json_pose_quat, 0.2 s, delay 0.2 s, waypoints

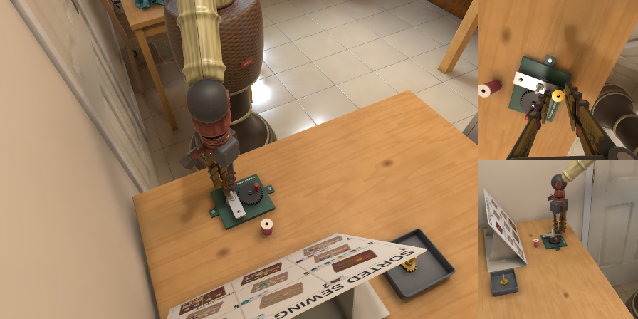R 621 -410 58, -1 0 -100, -99 -14 1, 30. Camera 1016 -604 714, -52 32 -79, 62 78 -9
{"arm": {"position": [0.621, -0.410, 0.058], "rotation": [0.002, 0.755, -0.656, -0.004], "gripper": 0.030}}

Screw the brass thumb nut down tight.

{"arm": {"position": [0.621, -0.410, 0.059], "rotation": [0.002, 0.724, -0.690, -0.002], "gripper": 0.020}}
